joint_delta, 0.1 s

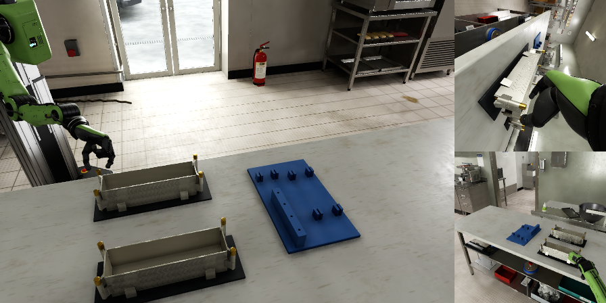R joints 41 23 65 -39 -55, 744 -456 108, 43 -79 -44, 88 47 1, 27, tips 16 18 124, 15 75 125, 7 44 74, -10 40 66. Torso joints 724. Base. Camera 1358 -1029 712, -26 76 -60, 95 32 0

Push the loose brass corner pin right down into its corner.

R499500536465500499t500500500i500499500m500500500r500500500 B500500500
